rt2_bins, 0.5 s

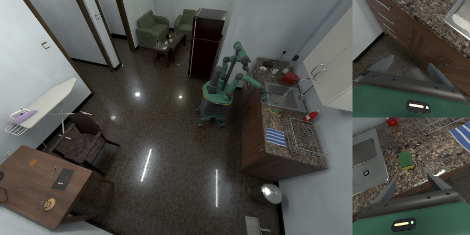R 492 -435 1026, 55 -32 -77, -50 -87 0, 100. L 437 249 1028, 49 7 -87, 13 -99 0, 110. Base. Camera -755 -1586 2339, 1 57 -82, 100 -1 0

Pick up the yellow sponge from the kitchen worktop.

0 198 100 109 113 104 128 22 128 128 128 128 128 128 0 128 128 128
